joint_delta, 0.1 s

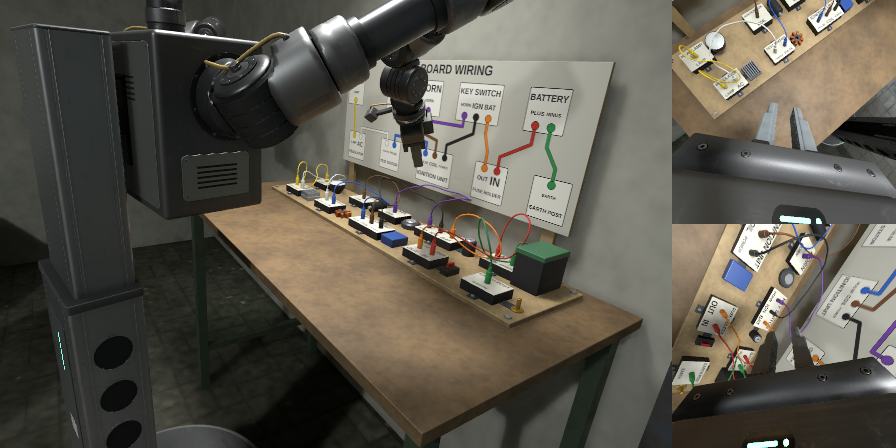R joints 130 33 -123 128 -54 -15 50, 551 -196 246, 58 15 -80, 59 60 54, 21. L joints 122 71 -100 119 -70 24 87, 469 347 273, 26 -46 -85, -87 -50 0, 20. Torso joints 738. Base. Camera -276 -790 415, 66 68 -33, 73 -68 6

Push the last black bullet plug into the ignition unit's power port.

R528567492498505593595500 L501499500501499500501500 B500500500
